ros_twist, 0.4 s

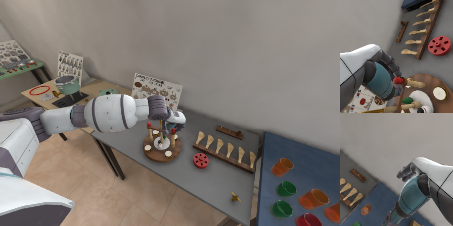R 560 -410 1332, 0 0 -100, 100 0 0, 119, tips 21 -14 152, 30 130 154, 6 130 155. L 602 169 972, 16 25 -96, -71 70 6, 21, tips 21 -37 153, 34 -79 154, 9 -79 155. Base. Head 18 42. Camera 108 26 1554, 71 23 -67, 31 -95 0

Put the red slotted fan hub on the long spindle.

right_twist: {linear: {x: 0.000, y: 0.000, z: 0.000}, angular: {x: 0.00, y: 0.00, z: 0.00}}
right_gripper: {position: 0.119}
right_thumb: {thumb_x: 0.000, thumb_y: 0.000, thumb_z: 0.000}
right_index: {index_x: 0.000, index_y: 0.000, index_z: 0.000}
right_middle: {middle_x: 0.000, middle_y: 0.000, middle_z: 0.000}
left_twist: {linear: {x: -0.005, y: -0.028, z: 0.100}, angular: {x: -0.03, y: 0.01, z: -0.05}}
left_gripper: {position: 0.027}
left_thumb: {thumb_x: 0.000, thumb_y: 0.008, thumb_z: 0.000}
left_index: {index_x: 0.000, index_y: -0.005, index_z: 0.000}
left_middle: {middle_x: 0.000, middle_y: -0.008, middle_z: 0.000}
cmd_vel: {linear: {x: 0.000, y: 0.000}, angular: {z: 0.000}}
head: {pan: 0.00, tilt: 0.00}
